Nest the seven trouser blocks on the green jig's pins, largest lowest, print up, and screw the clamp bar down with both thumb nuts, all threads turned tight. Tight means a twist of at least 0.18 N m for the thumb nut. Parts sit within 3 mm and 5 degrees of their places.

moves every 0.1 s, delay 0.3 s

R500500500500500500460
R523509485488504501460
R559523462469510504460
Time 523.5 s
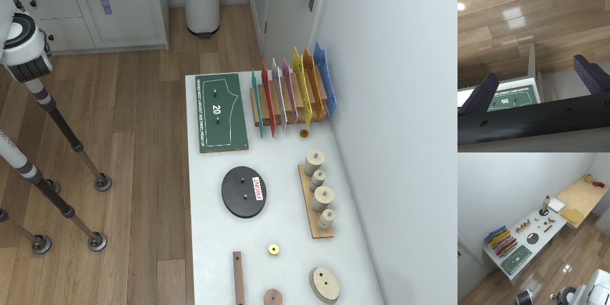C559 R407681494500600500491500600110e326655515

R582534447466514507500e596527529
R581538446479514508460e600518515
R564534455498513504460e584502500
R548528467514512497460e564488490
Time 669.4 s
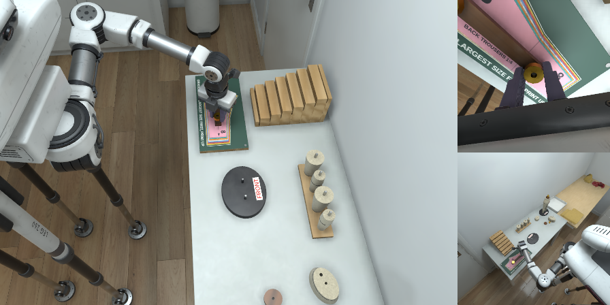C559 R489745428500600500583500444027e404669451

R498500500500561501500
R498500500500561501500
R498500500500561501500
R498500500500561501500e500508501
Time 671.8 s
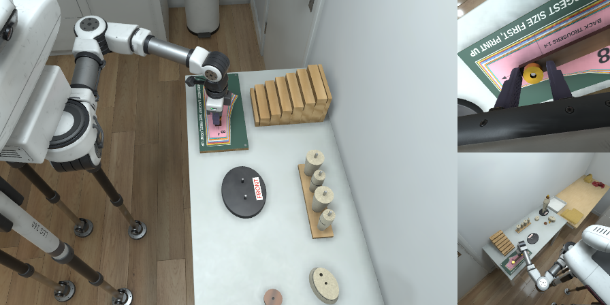C559 R489745428499600500514500599037e403680453

R500500500500477500500
R500500500501453500500
R500500500501440500500
R500500500500440500500
R500500500500439500500
R500500500500439500500e500499500
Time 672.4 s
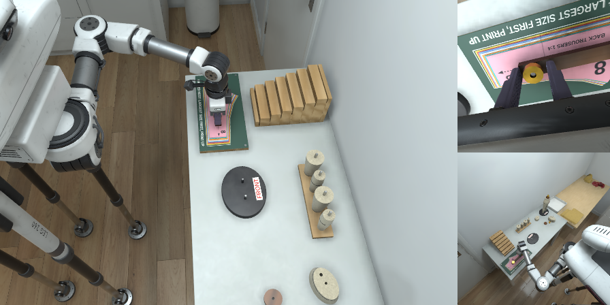C559 R489745428499600500483500599037e403679453

R500500500500439499500
R500500500500439499500
R500499500500440500500
R500499500500440500500
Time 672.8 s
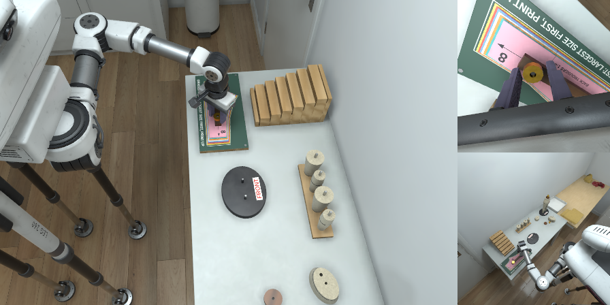C559 R489745428499600500415499553037e404678453

R500500500500439500500
R500500500500439500500e499497500
R500500500501439500500
R500500500501439500500
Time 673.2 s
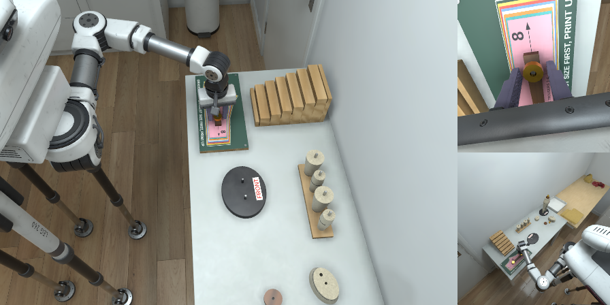C559 R489745428499600500404499473037e404676452

R500500499501439499500
R500500500500440499500
R500500500500440499500
R500500500500439500500
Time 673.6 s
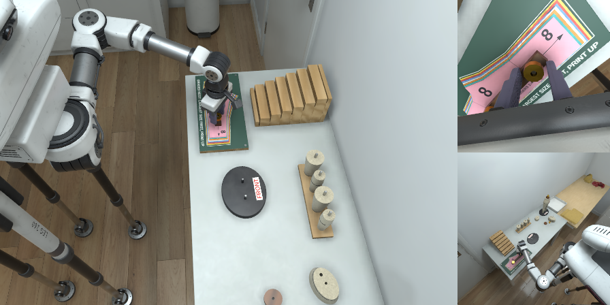C559 R489745428499600500457500410037e404674452

R500499500500439500500e501495499
R500499500500439500500
R500500500500439500500
R500500500501439500500
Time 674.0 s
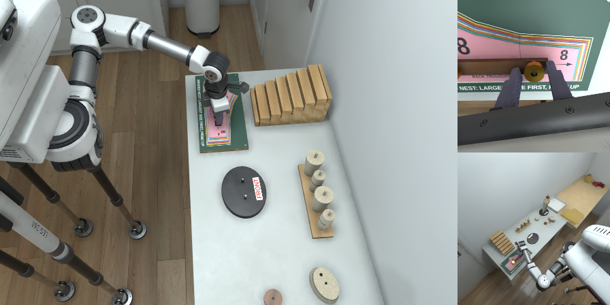C559 R489745428499600500539500408037e404671452

R500500500501440500500
R500500500500440499500e501493498
R500500500500439499500
R500500500500443500463
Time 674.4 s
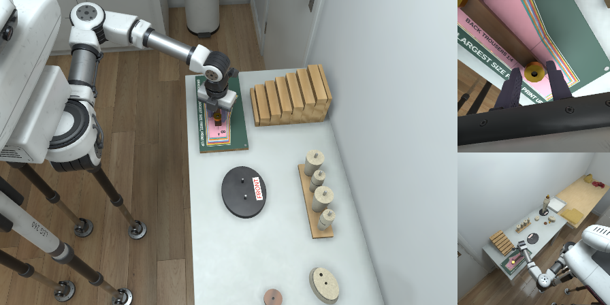C559 R489745428499600500595501468037e404668451

R500500500500462500500
R500500500500483500500
hold
hold
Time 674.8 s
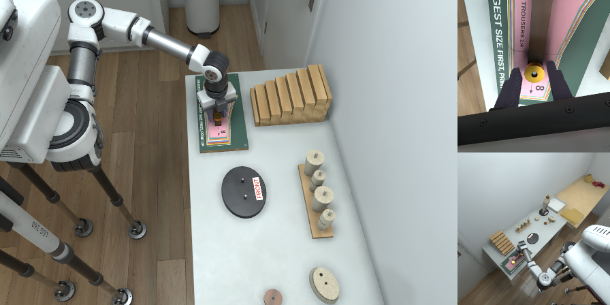C559 R489744428499600500588501548037e405664450

hold
hold
R500500499500524500500
R500500499500547500500e500510502
R500500499500560501500
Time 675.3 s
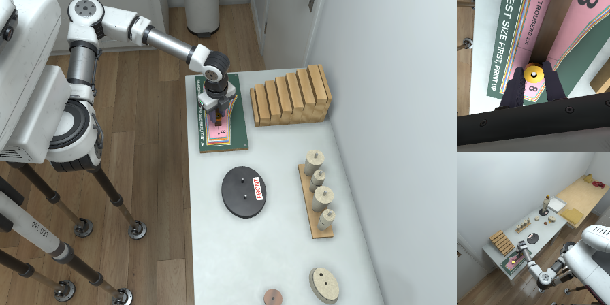C559 R489745428499600500579501561027e405664450

R500500499500561501500
R499500499500562501500
R499500499499562501500
R499500499499561501500
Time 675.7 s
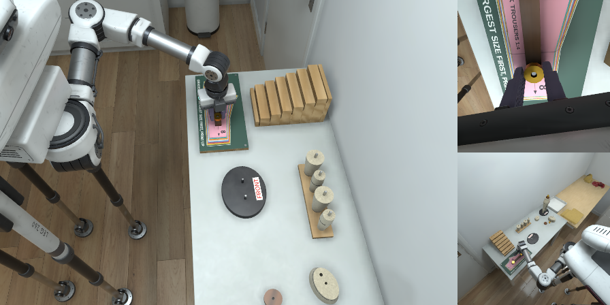C559 R489745428499600500599501514027e405666451

R499500499500561501500e500511502
R498500500500561501500
R498500500500562501500
R498500500500562501500
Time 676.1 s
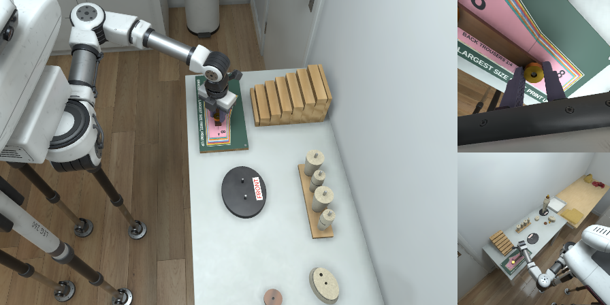C559 R489745428500600500576500435027e404669451

R498500500500561501500
R498500500500561501500
R498500500500561501500
R498500501500561501500
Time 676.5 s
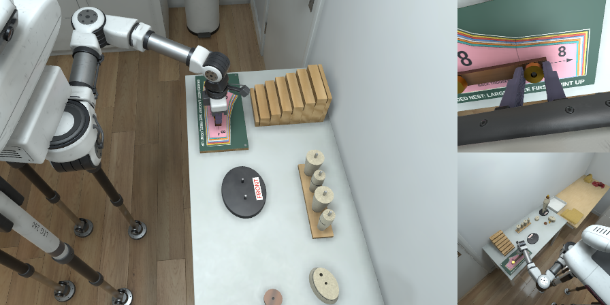C559 R489745427500600500502500400027e404673452

R498500501501561501500
R498500501501562501500e499507501
R498500501501562501500
R499500501500561501500
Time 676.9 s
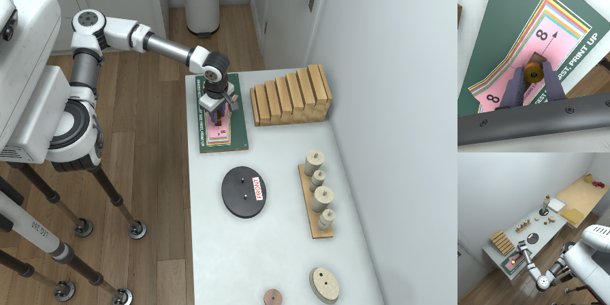C559 R489745427500600500427500432027e403675452

R499500501500561501500
R499500502500561501500
R499500502500561501500
R499500501501561501500
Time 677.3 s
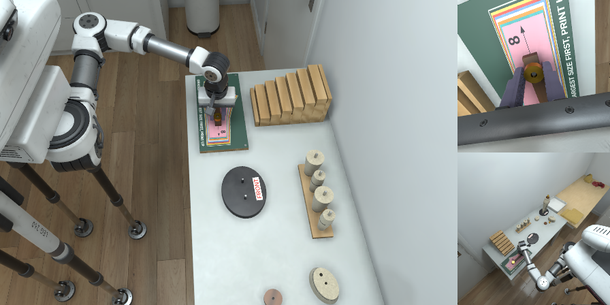C559 R489745427500600500400500510027e403678452

R500500501501561501500
R500500501501561501500
R500500501500557500510e501504500
R500500501500538500500
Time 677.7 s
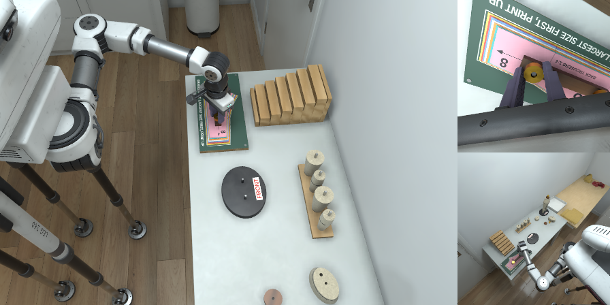C559 R489745427500600499442500581027e403679453

R500500501501516500500
hold
R500500499500500500500
hold
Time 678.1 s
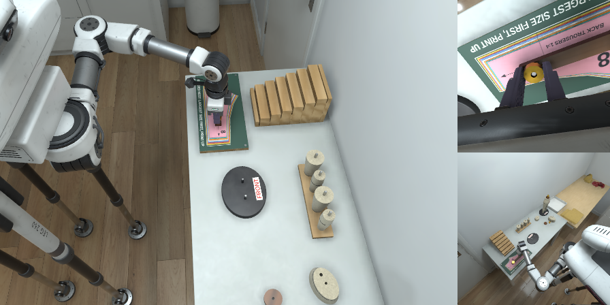C559 R489745427499600499511501599027e403680453

hold
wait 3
R500500500500477500500
R500500500500453500500
R500500500500440500500e500499500
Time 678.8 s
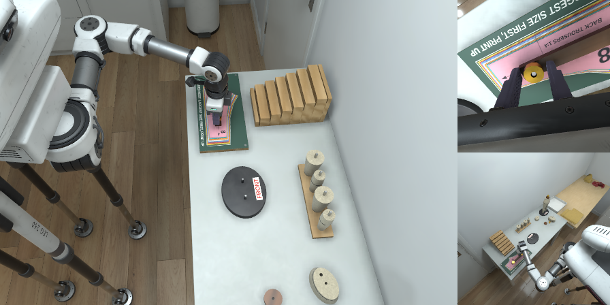C559 R489745427499600500514500599037e403680453

R500500500500440500500
R500500500500440500500
R500500500501439500500
R500500500501439500500
